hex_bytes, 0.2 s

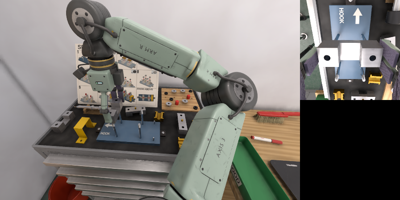R -123 260 294, 0 100 0, 7 0 100, 92. Base. Camera 1348, 0 61 79, 100 0 0

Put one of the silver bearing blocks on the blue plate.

7FF802849800800800513800800800
